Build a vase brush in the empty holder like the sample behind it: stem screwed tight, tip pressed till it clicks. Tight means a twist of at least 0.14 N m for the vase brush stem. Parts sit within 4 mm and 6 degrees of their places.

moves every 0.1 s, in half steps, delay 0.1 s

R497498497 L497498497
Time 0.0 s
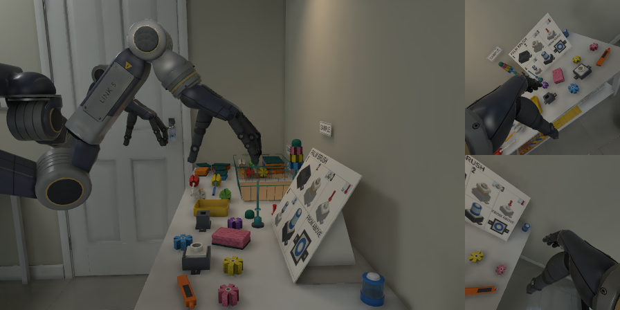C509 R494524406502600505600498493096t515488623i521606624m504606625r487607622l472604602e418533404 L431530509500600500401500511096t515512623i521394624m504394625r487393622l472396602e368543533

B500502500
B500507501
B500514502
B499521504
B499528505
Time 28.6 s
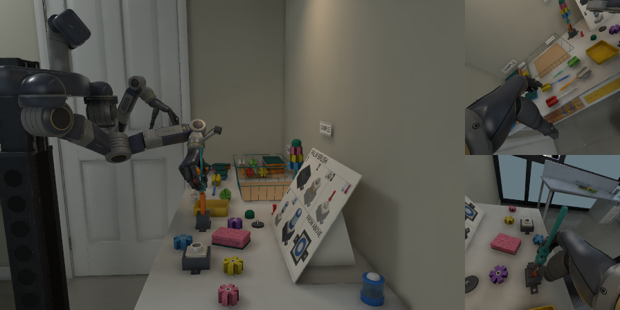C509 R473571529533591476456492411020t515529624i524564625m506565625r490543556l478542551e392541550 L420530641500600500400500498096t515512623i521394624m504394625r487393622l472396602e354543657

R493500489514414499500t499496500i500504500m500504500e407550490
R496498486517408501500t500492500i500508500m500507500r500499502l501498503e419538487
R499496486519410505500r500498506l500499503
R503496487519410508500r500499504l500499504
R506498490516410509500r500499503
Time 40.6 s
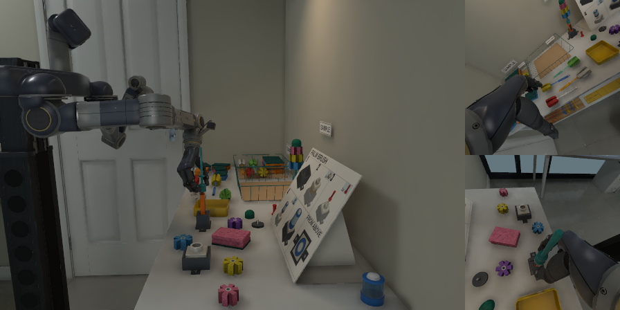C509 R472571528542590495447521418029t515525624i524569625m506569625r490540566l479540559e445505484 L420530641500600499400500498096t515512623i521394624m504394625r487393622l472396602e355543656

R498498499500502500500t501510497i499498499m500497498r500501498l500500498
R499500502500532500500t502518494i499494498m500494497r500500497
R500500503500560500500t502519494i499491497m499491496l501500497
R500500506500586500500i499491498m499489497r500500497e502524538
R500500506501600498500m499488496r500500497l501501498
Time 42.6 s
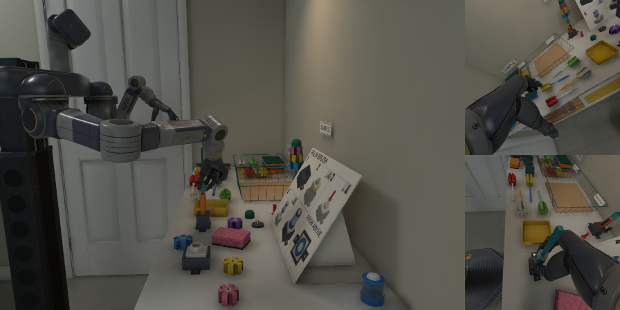C509 R473572528457590506556521580020t515530624i524565625m506567625r490543556l478542551e431520444 L420530641500600499400500498096t515512623i521394624m504394625r487393622l472396602e355543657

R492502494502580501500
R494500495502568501500
R495500496500558500500
R494500498499556502500
R494502498500558503500
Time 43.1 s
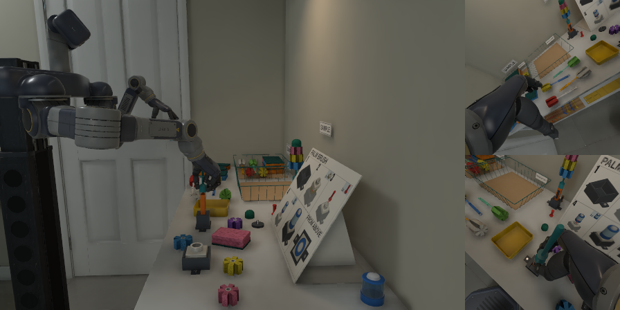C509 R473572527471590531594520529020t515530624i524565625m506567625r490543556l478542551e425511435 L420530641500600500400500498096t515512623i521394624m504394625r487393622l472396602e355543657

R491502498500568503500e513520516
R491502498500582500500e525526529
R491502498500594500500e541520553
R490502499500598503500e552516575
R492502504502586501500e548514577
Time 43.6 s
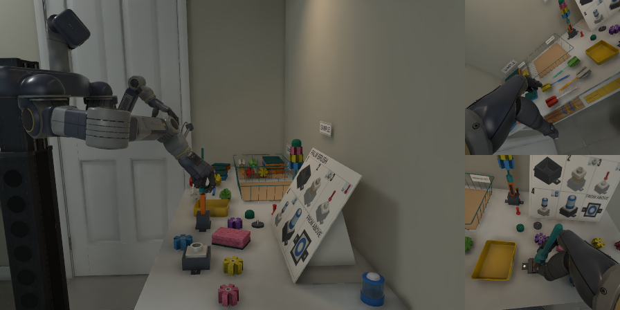C509 R473572527500590543588521456020t515530624i524565625m506566625r490543556l478542551e430513441 L420530641500600500400500498096t515512623i521394624m504394625r487393622l472396602e355543657

R493502502500568500500e537514568
R494500500499542502500
hold
hold
hold
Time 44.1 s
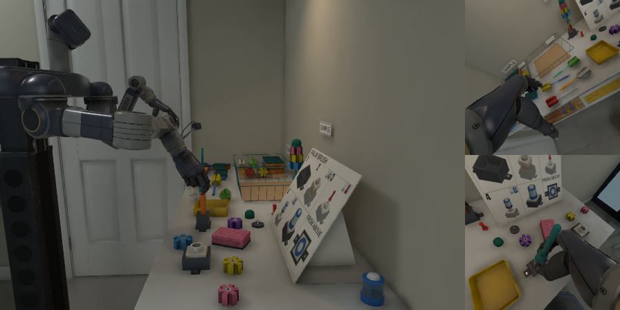C509 R472572528522590537554520419020t515530624i524565625m506567625r490543556l478542551e438516454 L420530641500600500400500498096t515512623i521394624m504394625r487393622l472396602e355543657

hold
hold
R497502500500502500500
hold
R497504500502500501500
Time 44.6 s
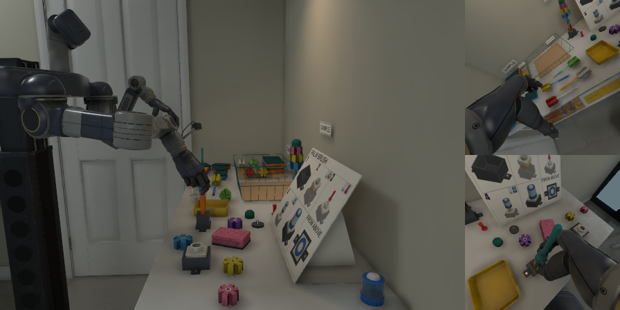C509 R472572528522590537554520418020t515530624i524565625m506567625r490543556l478542551e438516455 L420530641500600500400500498096t515512623i521394624m504394625r487393622l472396602e355543657

hold
hold
R497502497500498500500t502511497i499495499m500494498
R498502499500492500500t500502500i500499500m500499500
R500502497502474501500t500499500i500501500m500501500
R501502496502452501500t500498500i500503500m500503500e474490450
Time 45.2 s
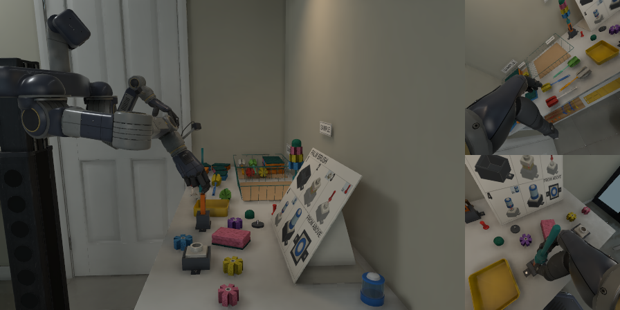C509 R472572528520590538558521421021t515529624i524565625m506566625r490543556l478542551e438516454 L420530641500600499400500498096t515512623i521394624m504394625r487393622l472396602e355543657

R504502495500424500500t500497500i500504500m500504500
R505500497500406500500t500493500i500506500m500507500r500499501l500499501e451484425
R505498497501406498500t500492500i500506500m500507500r500499502e455472439
R505496497501414498500i500505500m500503500r500498506l501498505
R506496500501420498500r500499504e478488474
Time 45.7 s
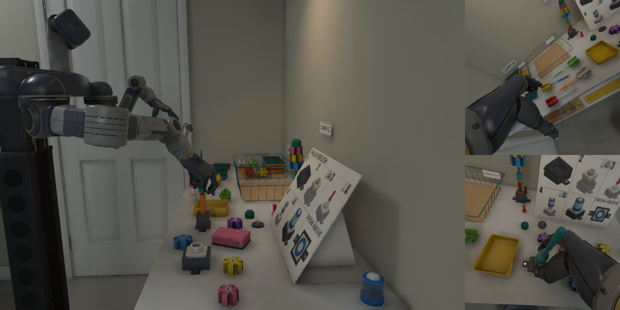C509 R472573528487590541596521482037t515521624i524572625m506574625r490542557l478541552e428511438 L420530641500600500400500498096t515512623i521394624m504394625r487393622l472396602e355543657

R504496501501424498500m500500501r500497504
R504496501501426498500r500499505l501499503
R503498503501424498500
R502500504500422500500l500500502
R502500504500416500500l500500502e532526543
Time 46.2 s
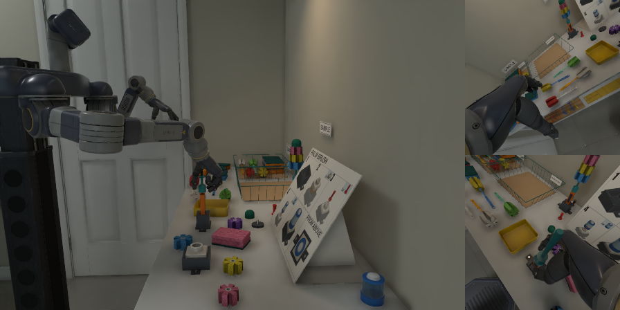C509 R473572528463590523583521551040t515519624i524574625m506575626r491540565l479539558e426515436 L420530641500600500400500498096t515512623i521394624m504394625r487393622l472396602e355543657

R500498506501410498500r500500501
R499498507501406498500e547512574
R496500507498400499500
R495498506500394497500
R492500506501392498500e545490614
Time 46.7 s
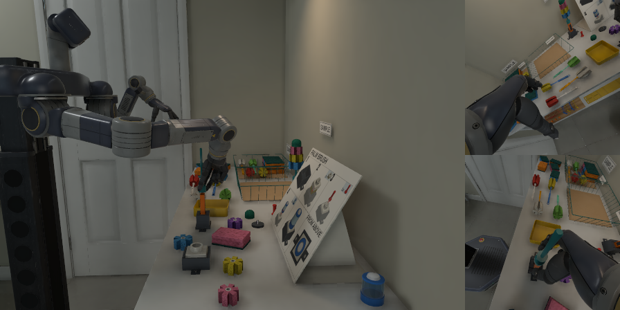C509 R473572528460590485512521597040t515519624i524574625m506575626r491540566l479539559e437519454 L420530641500600500400500498096t515512623i521394624m504394625r487393622l472396602e355543656

R493498505500394500500e534478615
R492498504498394499500e524480614
R490498502498392499500e512480604
R490498499498392499500e505482588
R490498497501394498500e501486558
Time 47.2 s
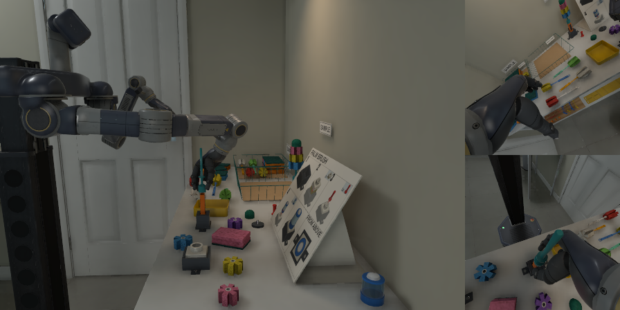C509 R473572529492590458423521560040t515519624i524574625m506575626r491540566l479539559e445515483 L420530641500600500400500498096t515512623i521394624m504394625r487393622l472396602e355543657

R491500495501394498500e499484536
R491500495498394499500e499470520
R491498495498394499500e498444509
R491500492500394500500e498440496
R493498489500394500500e498452480
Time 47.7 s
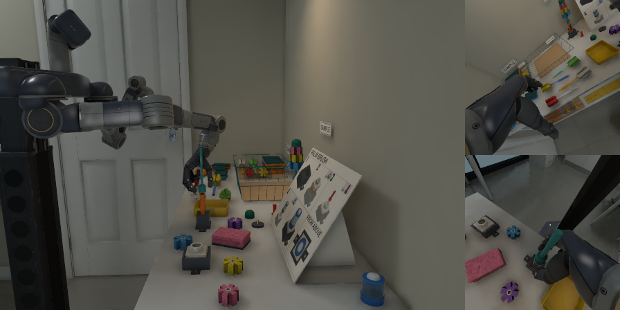C509 R472572529532590471409522465040t515519624i524574625m506575626r491540566l479539559e445507492 L420530641500600499400500498096t515512623i521394624m504394625r487393622l472396602e355543657

R495500490499412502500e499478476
R497498495499454502500e501506483
Re502524488
R498500499502494501500t500505500i500495500m500494500
R500500497501474498500t500512500i500488500m500488500e498480490
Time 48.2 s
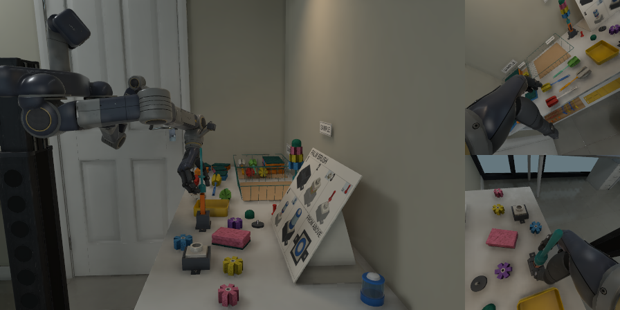C509 R472572528542590491438521424040t515519624i524574625m506575626r491540566l479539559e445503487 L420530641500600500400500498096t515512623i521394624m504394625r487393622l472396602e355543657

R497498495501458498500t500506499i500497500m500497499e495458488
R495498493500472500500t500502500i500498500m500497499
R497498497500496500500t500501500i500498500m500497499
R500500500500526500500t500509498i499492498m500492498r500500498l500501499
R500500503500554500500t501518495i499489497m499490497r500500497l500500497
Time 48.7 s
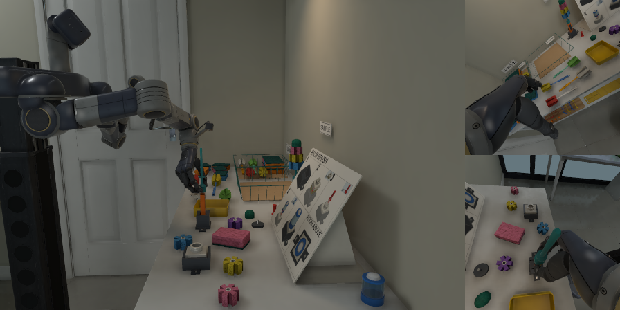C509 R472572528543590499452521415025t515526624i524566626m506566625r491540566l479539559e444498484 L420530641500600500400500498096t515512623i521394624m504394625r487393622l472396602e355543657

R500500506500580500500l501500497
R502500507500598500500t503517495m499491497r500500497l501500497
R503502505500606500500r500500497l501501497
R503502503500606500500t504517495i498492498m500490497e500532516
R504500501501606498500t503519494i498491497m500490496r499500497l500500498
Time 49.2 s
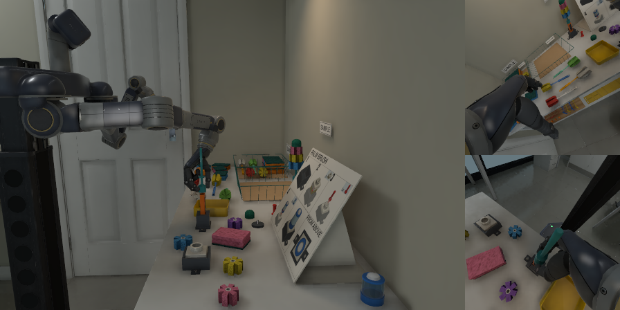C509 R472572529526590466404520480020t515529624i524564625m506565625r491540561l479540555e445508492 L420530641500600500400500498096t515512623i521394624m504394625r487393622l472396602e355543657

R507500498501606498500r499500497l500500498
R508502496501606498500e501516462
R507500495501606498500r500501498l500501498e502510442
R507500495500606500500e496512421
R506502492500606500500e487508400
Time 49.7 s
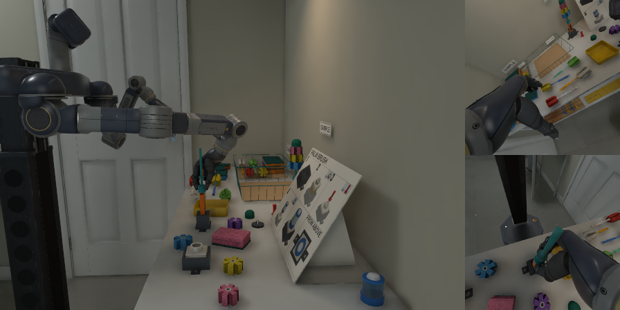C509 R473572529489590458426521564020t515529624i524563625m506564625r490540558l479540552e445513485 L420530641500600499400500498096t515512623i521394624m504394625r487393622l472396602e355543656

R505500491500606497500i498492498r500501499l500501499
R503500490500606497500
R501500490501606498500e459502387
R499500489500606500500r500501499e450484392
R496500489500602500500e450472408
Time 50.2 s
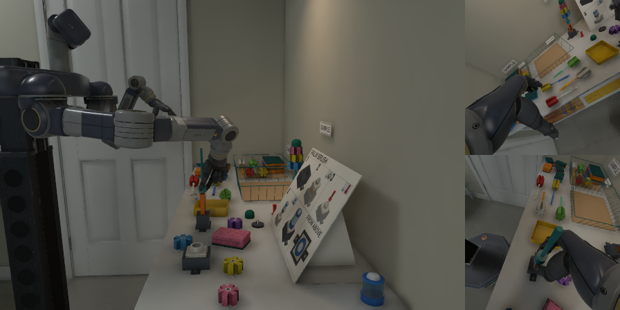C509 R474573528458590492526521594020t515529624i523564625m506564624r490541557l478541551e438515455 L420530641500600500400500498096t515512623i521394624m504394625r487393622l472396602e355543657

R493500489498596499500e453460429 Le497496500
R494500492498586499500e463448451
R494500495501578498500e475434474
R494500495502570501500e487424497
R494500495502560501500
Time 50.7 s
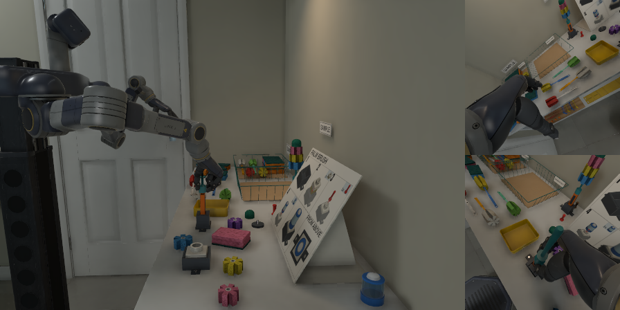C509 R473573528465591523585520549020t515529624i523564625m506564625r490542556l478541551e428502438 L420530641500600500400500498096t515512623i521394624m504394625r487393622l472396602e354543657

R494500498500554500500
R494500498499556502500
R491502498500562503500e510492516
R491502498500570503500e516540503
R493502496502582501500e527542520
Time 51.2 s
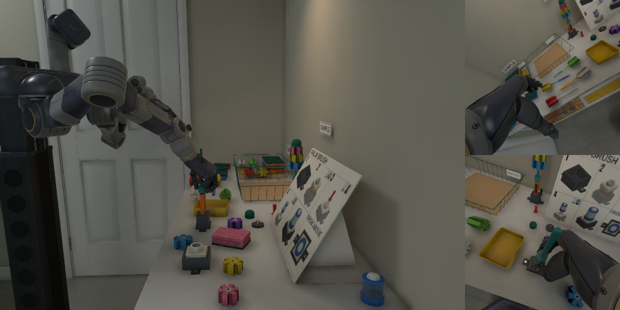C509 R473573527485590540597521490020t515529624i523564625m506565624r490542556l478541551e427488442 L420530641500600500400500498096t515512623i521394624m504394625r487393622l472396602e354543657

R493502499502592501500e541526553
R490502502500596500500
R490500502500582500500e542518572
R493500502500562503500e529510559
R496500499500534503500
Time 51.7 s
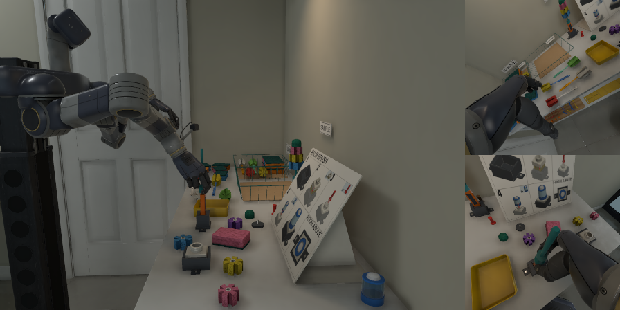C509 R472573527517590540566520427020t514529624i523564625m506565624r490542556l478541551e437495455 L420530641500600500400500498096t515512623i521394624m504394625r487393622l472396602e354543657

R496500499
hold
hold
Rt502514496i499494498m500493498r500501500
R498500499500494500500t501504499i500498499m500498499
R500500497500474500500t500499500i500501500m500501500r500499500
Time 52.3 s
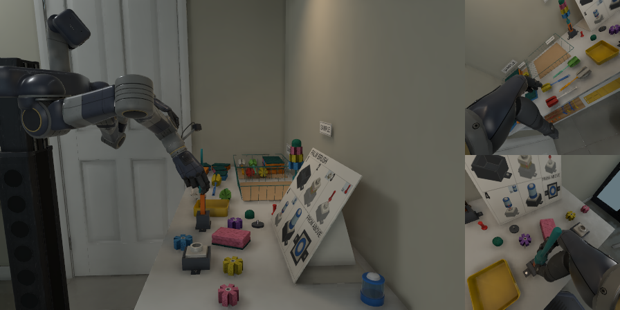C509 R472573527521590537554521418020t514529624i523564625m506565624r490542556l478541551e439496459 L420530641500600500400500498096t515512623i521394624m504394625r487393622l472396602e354543657

R503500497502454501500t500498500i500502500m500502500r500499500
R504500495502430501500t500497500i500504500m500504500e467490440
R505500497500412500500t499496500i500505500m500505500
R505498497501414498500t500493500i500507500m500508500r500498503l501498502e460488442
R504498498501422498500i500506500m500506500r500499506l500498505e469476466
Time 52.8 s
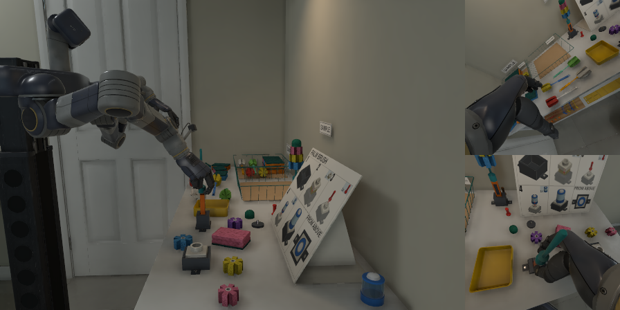C509 R472573528499591542587521456028t515525624i523568625m506569624r490542556l478541551e432494446 L420530641500600500400500498096t515512623i521394624m504394625r487393622l472396602e354543657

R504496498500430500500m500503501
R504496501501436498500r500500503
R503496503501436498500r500500502l500501503
R503498500500436500500r500500502l500501503e499540486
R503498500500436500500
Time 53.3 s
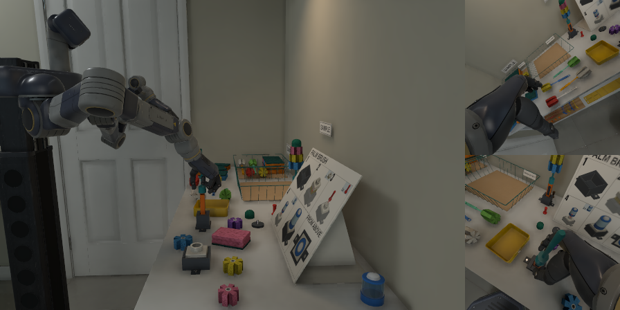C509 R473573528473590533596521520039t515519624i523574625m506574625r491540562l478540556e427495439 L420530641500600500400500498096t515512623i521394624m504394625r487393622l472396602e354543657

R503498503501430498500r500500502e515562507
R500500506501422498500r500500502l501499501
R498500506498416499500m501501500l501499501
R498500506498406499500e544546566
R498498506500400500500
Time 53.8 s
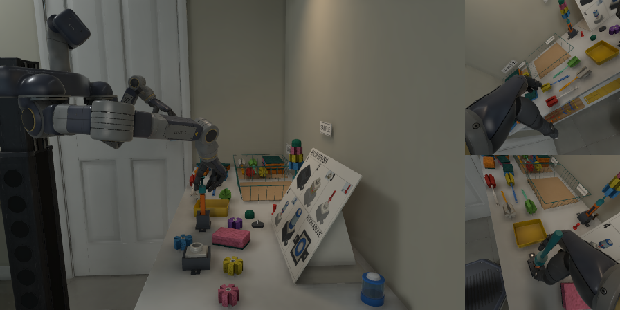C509 R473573528458590508560521577039t515519624i523574625m506574625r491540565l479540559e431511443 L420530641500600500400500498096t515512623i521394624m504394625r487393622l472396602e354543657

R496500507501398498500e550516599
R495500506501398498500e545502608
R493498505498398499500e535494613
R492498504498398499500e525490613
R490498502500398500500e515490607
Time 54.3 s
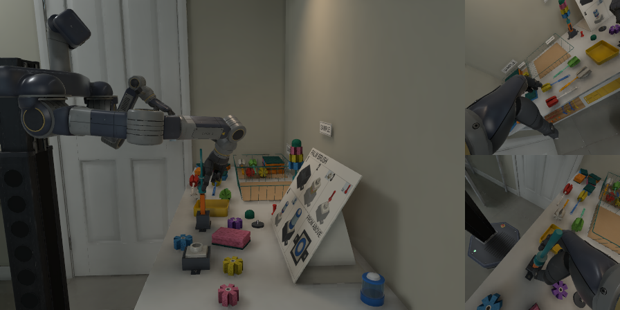C509 R473573529469590470471521593040t515519624i523574625m507575625r491540565l479539559e443514469 L420530641500600500400500498096t515512623i521394624m504394625r487393622l472396602e354543657

R490498499500398500500e505488590
R490500499500398497500e502490572
R490500497500398497500e500484552
R491498495498398499500e499480536
R491498495500400500500e500480518
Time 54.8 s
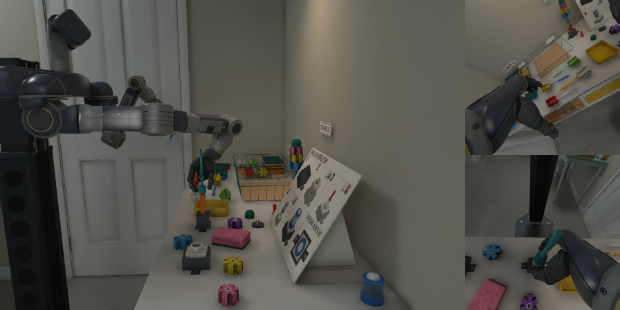C509 R472573529508591458406521528040t515519624i523574625m507575625r491540565l479539559e445511491 L420530641500600499400500498096t515512623i521394624m504394625r487393622l472396602e354543657

R491498495500400500500e499462504
R494498492500400500500e498452493
R493500489500400500500e498460480
R494500492500416500500
R497498495500456500500e501502483
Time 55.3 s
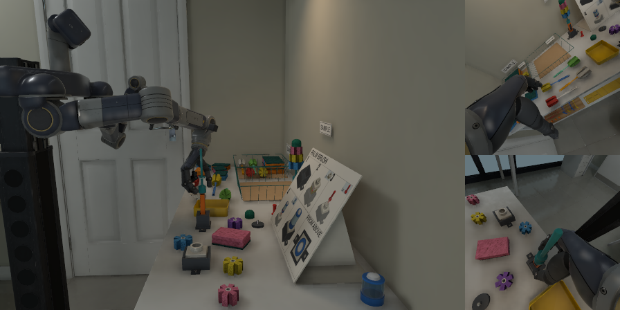C509 R472573528539590483425521438040t515519624i523574625m507575625r491540565l479539559e444501490 L420530641500600499400500498096t515512623i521394624m504394625r487393622l472396602e354543657

Re503526490
R498500499500494500500t500504501i500496501m500495500e502528488
R498500496500474500500t500511501i500489501m500488500
R497498495500460500500t500512500i500489500
R497496495500474500500t500505499i500497499m499497499
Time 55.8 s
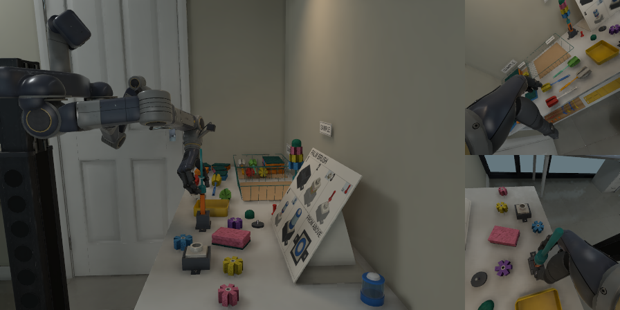C509 R472573528542590493442521421036t515521624i523572626m507572625r491540565l479539559e445503485 L420530641500600500400500498096t515512623i521394624m504394625r487393622l472396602e355543657

R497498497500498500500t501511497i499495498m499495498r499500498l500500498
R500500500500526500500t502519494i499492497m499491496r500500497
R499500504500554500500t502521493i499490497m500488496l501500497
R500500506500580500500t502519494r500500497e502524538
R502500507501598498500r500500497l501501498
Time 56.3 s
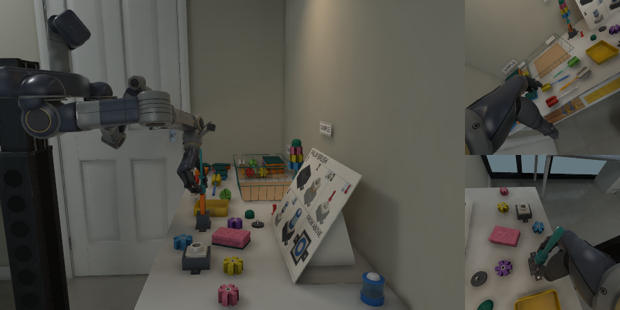C509 R472573528542590491438521424020t514530624i524564625m506566625r490540563l479539557e445505486 L420530641500600500400500498096t515512623i521394624m504394625r487393622l472396602e355543657

R503502505501604498500m499487495l500500498e500526528
R503502503500606500500t505518495r500500497l500500498
R506500500500606500500
R507500498501606498500t505519494r500501497l500501498e500520482
R508500496501606498500
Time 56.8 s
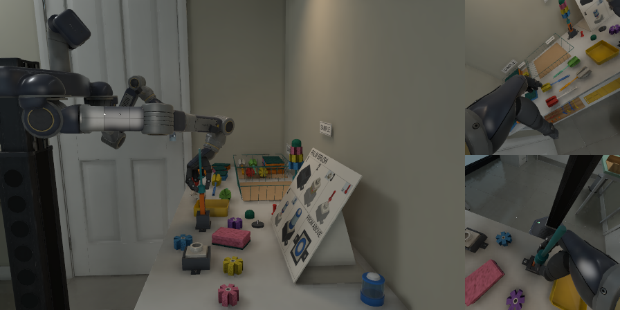C509 R472573529519590461402520500020t514530624i524564625m506566625r491540559l479540554e445513493 L420530641500600500400500498096t515512623i521394624m504394625r487393622l472396602e354543657

R508500496501604498500
R507500495498604499500r499501499l500501498e495512422
R504500493498606499500e490512403
R505500491500606497500e478514387
R503500490501606498500r500501499e467514384
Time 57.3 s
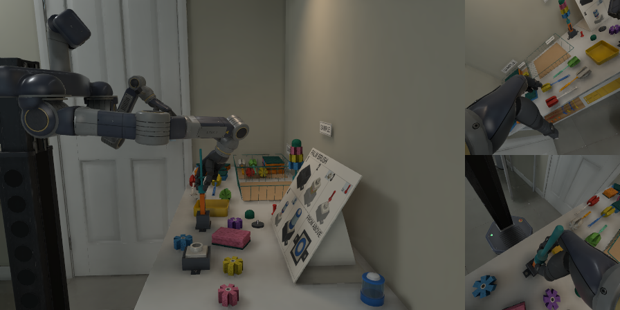C509 R473573529473590466457521588020t514530624i524564625m506566625r490541557l478541551e444517475 L420530641500600499400500498096t515512623i521394624m504394625r487393622l472396602e354543657

R501500490501608498500e459510387
R499500489500606500500e448500391
R496500489500602500500e448488407
R495500490498598499500e452472423
R494500492498588499500e463460445
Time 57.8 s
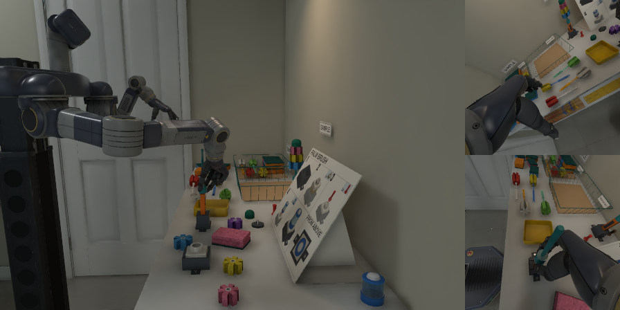C509 R474573528457590504552521583020t515530624i524564625m506566625r490542556l478542551e432518445 L420530641500600500400500498096t515512623i521394624m504394625r487393622l472396602e354543657

R492500494500578500500e473452464
R494500495502570501500e486444483
R494500495502560501500e494448495
R494500498500556500500e500462503
R494500498500556500500
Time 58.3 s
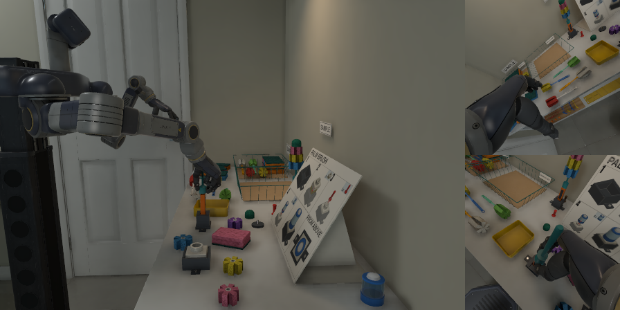C509 R473573528469590530592520533020t515530624i524564625m506566625r490542556l478542551e426504436 L420530641500600500400500498096t515512623i521394624m504394625r487393622l472396602e354543656

R491500498500560503500e509502511
R491500498500574503500e519522518
R493500499502588501500e533522538
R492500501502598501500
R490500502500594500500e550518574
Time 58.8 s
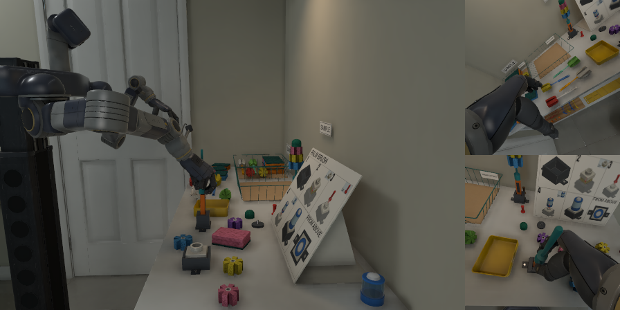C509 R473573527496590543591521465020t514530624i524564625m506566625r490542556l478542551e430505441 L420530641500600500400500498096t515512623i521394624m504394625r487393622l472396602e354543657

R492500504499578502500e543510573
R493500502500556503500
R494500500502528501500
hold
hold
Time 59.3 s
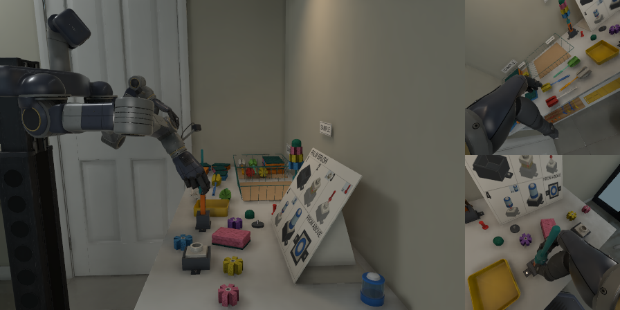C509 R472573528522590537554521419020t514530624i524564625m506566625r490542556l478542551e439508456 L420530641500600499400500498096t515512623i521394624m504394625r487393622l472396602e354543656

R498500499
Rt502512497i499495499m500492497
R498500499500498500500t500502500i500499500m500499500
R498500499500488500500t500499500i500501500m500501500
R500500497500468500500t500498500i500503500m500503500
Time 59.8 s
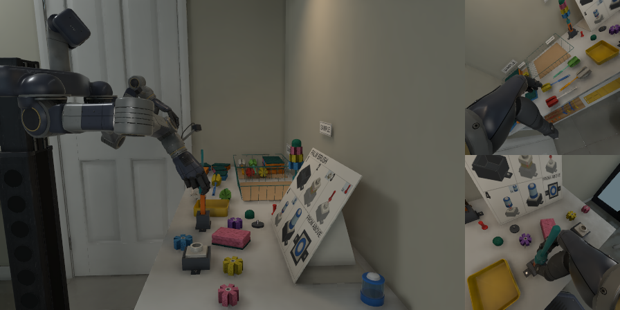C509 R472573528521590538556520420021t514529624i524564625m506566625r490542556l478542551e439508456 L420530641500600500400500498096t515512623i521394624m504394625r487393622l472396602e354543656

R504500495500444500500t500497500i500504500m500504500e473488451
R507500495502420501500t500493500i500507500m500507500r500499501l500499501
R505498497502408501500t500492500i500506500m500507500r500497503l501498503e451486428
R504496498501410498500t501494500i500505500m500504500r500499506l500498505e460468451
R503496500500416500500r500499505e476438479
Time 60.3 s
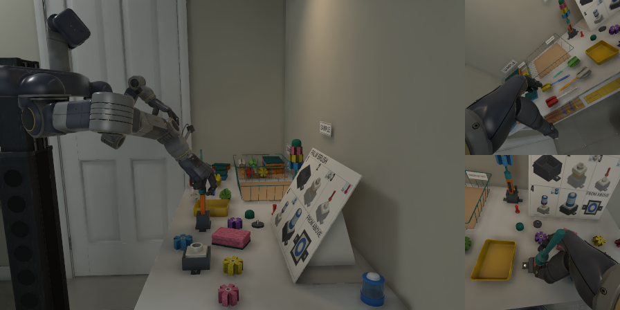C509 R472574528492590542593522471037t514521624i524572625m506574625r490540558l479540553e430505442 L420530641500600500400500498096t515512623i521394624m504394625r487393622l472396602e354543656

R504496501500426500500r500500504e487436497
R506496502501436498500l501500502
R504496501501438498500r500500502l501500502e496524489
R503498500501436498500r500500502e504544495
R503498503501434498500r500500502l500500502
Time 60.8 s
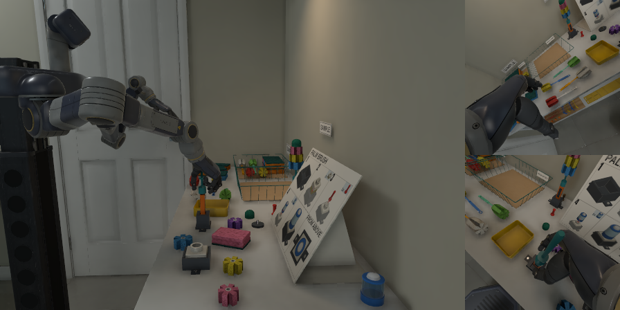C509 R473573528470590530593521529039t515519624i524574625m506574625r490540563l479539557e427498438 L420530641500600499400500498096t515512623i521394624m504394625r487393622l472396602e354543657

R502498504500430500500r500500502
R499498504500420500500l500500502e530558539
R498500506501408498500
R498500506501400498500e549530581
R496500507498394499500
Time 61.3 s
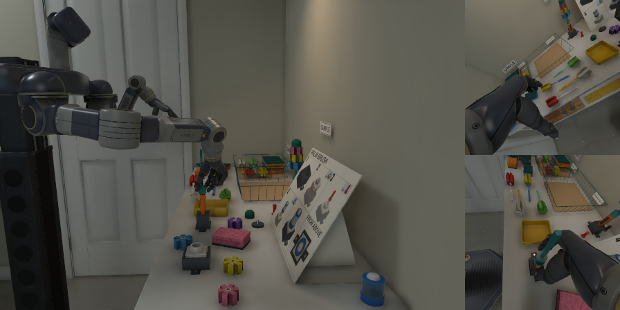C509 R473573528457590499542521589039t515519624i524574625m506574625r490540566l479539560e433514445 L420530641500600500400500498096t515512623i521394624m504394625r487393622l472396602e354543656

R495498509500392497500e548502611
R492498506500392500500e539494619
R492498504498392499500e530490622
R490498502500392497500e520488613
R490498499500392497500e510488597
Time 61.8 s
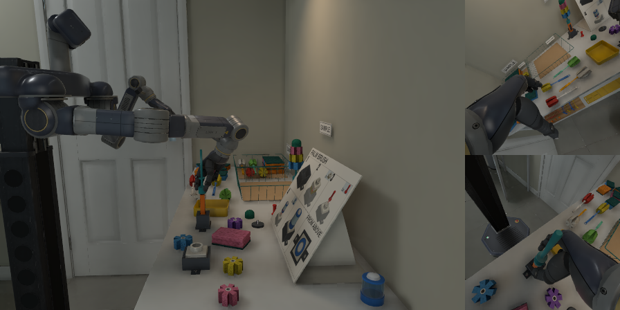C509 R473573529479590463446520581039t515519624i524574625m506574625r490540566l479539560e444514475 L420530641500600500400500498096t515512623i521394624m504394625r487393622l472396602e354543657

R491500498498392499500e501486579
R490500497498392499500e501482558
R491498495500392500500e499480533
R492498494500392500500e498472512
R492498494498392499500e497456497
